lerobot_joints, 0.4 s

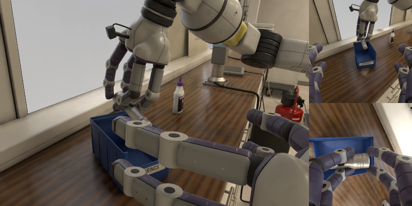R joints 93 13 -68 74 -113 101 -88, 892 -73 201, 37 0 -93, 74 -60 30, 32, tips 30 -29 233, 29 29 233, -29 29 233, -29 -29 234. L joints 23 32 -1 143 59 -67 92, 631 197 261, 71 -69 -13, -71 -70 -9, 202, tips 29 117 235, 29 -117 234, -29 -117 234, -29 117 234. Torso joints 587. Camera 597 515 432, 30 -89 -35, -94 -33 4
{"right_j1.pos": 92.8, "right_j2.pos": 13.1, "right_j3.pos": -67.7, "right_j4.pos": 74.3, "right_j5.pos": -113.0, "right_j6.pos": 100.9, "right_j7.pos": -87.5, "right_grip.pos": 16, "right_thumb_x.pos": 29.8, "right_thumb_y.pos": -28.6, "right_thumb_z.pos": 233.2, "right_index_x.pos": 29.5, "right_index_y.pos": 29.0, "right_index_z.pos": 233.0, "right_middle_x.pos": -29.5, "right_middle_y.pos": 29.3, "right_middle_z.pos": 233.3, "right_ring_x.pos": -29.5, "right_ring_y.pos": -29.2, "right_ring_z.pos": 233.8, "left_j1.pos": 23.0, "left_j2.pos": 31.7, "left_j3.pos": -1.2, "left_j4.pos": 143.5, "left_j5.pos": 58.6, "left_j6.pos": -67.2, "left_j7.pos": 91.8, "left_grip.pos": 100, "left_thumb_x.pos": 29.5, "left_thumb_y.pos": 116.9, "left_thumb_z.pos": 234.5, "left_index_x.pos": 29.5, "left_index_y.pos": -116.9, "left_index_z.pos": 234.5, "left_middle_x.pos": -29.5, "left_middle_y.pos": -116.9, "left_middle_z.pos": 234.5, "left_ring_x.pos": -29.5, "left_ring_y.pos": 116.9, "left_ring_z.pos": 234.5, "t1.pos": 587.2}

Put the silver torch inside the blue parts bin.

{"right_j1.pos": 92.7, "right_j2.pos": 12.1, "right_j3.pos": -68.5, "right_j4.pos": 72.3, "right_j5.pos": -112.5, "right_j6.pos": 101.5, "right_j7.pos": -88.6, "right_grip.pos": 9, "right_thumb_x.pos": 29.5, "right_thumb_y.pos": -23.9, "right_thumb_z.pos": 231.6, "right_index_x.pos": 29.5, "right_index_y.pos": 20.8, "right_index_z.pos": 230.5, "right_middle_x.pos": -29.5, "right_middle_y.pos": 19.7, "right_middle_z.pos": 230.3, "right_ring_x.pos": -29.5, "right_ring_y.pos": -18.1, "right_ring_z.pos": 230.1, "left_j1.pos": 22.9, "left_j2.pos": 31.7, "left_j3.pos": -1.1, "left_j4.pos": 143.3, "left_j5.pos": 58.8, "left_j6.pos": -67.0, "left_j7.pos": 91.6, "left_grip.pos": 100, "left_thumb_x.pos": 29.5, "left_thumb_y.pos": 116.9, "left_thumb_z.pos": 234.5, "left_index_x.pos": 29.5, "left_index_y.pos": -116.9, "left_index_z.pos": 234.5, "left_middle_x.pos": -29.5, "left_middle_y.pos": -116.9, "left_middle_z.pos": 234.5, "left_ring_x.pos": -29.5, "left_ring_y.pos": 116.9, "left_ring_z.pos": 234.5, "t1.pos": 587.2}
